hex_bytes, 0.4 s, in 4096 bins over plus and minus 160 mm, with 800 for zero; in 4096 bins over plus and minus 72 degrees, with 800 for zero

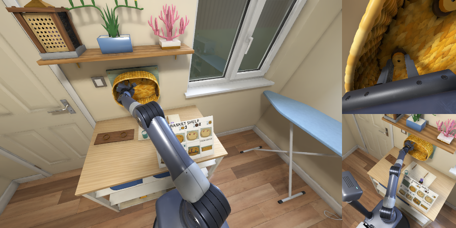R -340 418 791, -26 0 97, 79 58 21, 29. Base. Head -14 43. Camera 810, 0 68 73, 100 0 0

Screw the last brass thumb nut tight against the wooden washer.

7F38008048027FED65FFF800800800800800
